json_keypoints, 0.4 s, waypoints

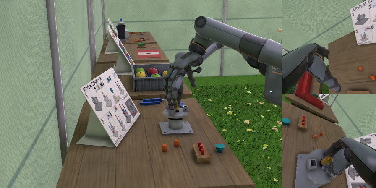R 473 -333 985, 1 3 -100, 83 55 2, 30, tips 17 23 123, 26 70 125, 6 70 125, -13 40 66. L 608 -54 1157, 0 0 -100, -100 0 0, 96, tips 17 13 122, 29 -106 123, 6 -107 125, -18 -107 121. Base. Camera 1219 1041 1510, -36 -88 -29, -92 39 -2
{"right": {"points": [471.0, -336.1, 1104.5, 451.7, -346.7, 983.9, 493.4, -319.1, 985.1], "thumb": [16.7, 23.3, 123.5], "index": [25.6, 69.8, 125.1], "middle": [5.6, 69.8, 124.7], "ring": [-13.1, 40.1, 65.5]}, "left": {"points": [608.0, -53.7, 1276.9, 550.1, -53.6, 1156.9, 666.1, -53.6, 1157.0], "thumb": [16.8, 12.6, 122.0], "index": [29.1, -106.0, 123.5], "middle": [5.6, -106.9, 124.6], "ring": [-18.0, -107.0, 121.0]}, "base": [0.0, 0.0, 0.000]}

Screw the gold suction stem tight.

{"right": {"points": [474.3, -335.9, 1104.8, 466.5, -356.5, 984.3, 481.2, -309.3, 985.4], "thumb": [16.6, 23.8, 123.5], "index": [25.6, 69.2, 125.1], "middle": [5.6, 69.5, 124.6], "ring": [-13.2, 40.2, 66.4]}, "left": {"points": [608.7, -54.0, 1276.6, 550.7, -53.8, 1156.5, 666.7, -53.8, 1156.6]}}
